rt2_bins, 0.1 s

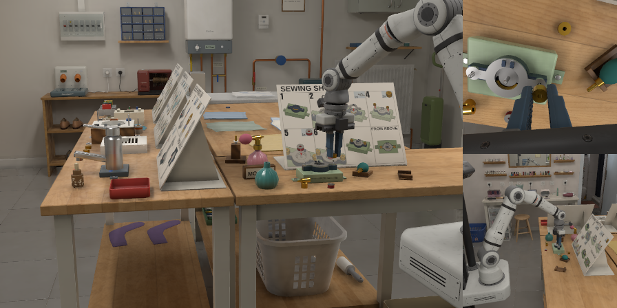R 555 176 82, 1 0 -100, 12 -99 0, 17. Base. Camera -945 974 460, 93 -29 -22, -30 -95 0

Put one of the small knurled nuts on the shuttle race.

0 128 128 124 128 128 128 255 128 128 128
